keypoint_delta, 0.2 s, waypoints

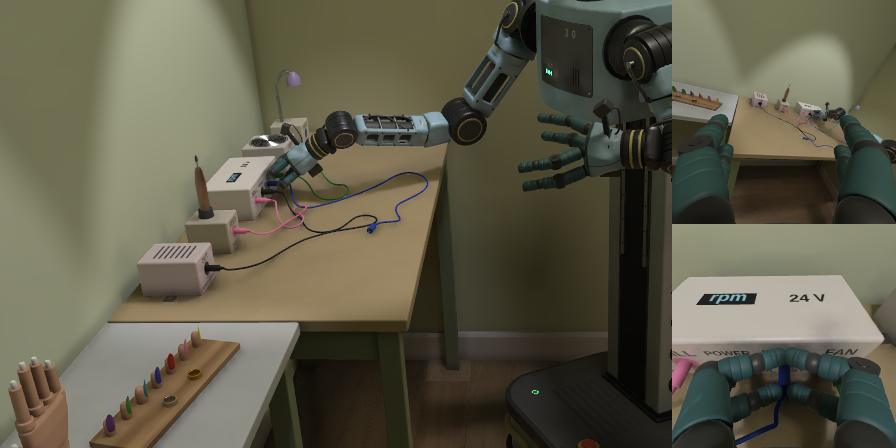R -234 682 1992, -83 53 16, 19 0 98, 0, tips 19 -4 110, 19 7 110, -19 10 108, -19 -9 108. L 277 458 1342, -89 7 46, 41 -32 85, 112, tips 19 66 131, 19 -66 131, -19 -66 131, -19 66 131. Base. Camera 1528, -4 38 93, 99 11 0

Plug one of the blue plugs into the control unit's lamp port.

R501500500499499496501499505t500498499i500500498m500501500r500499500 L499500500499500501499500500 B500500500
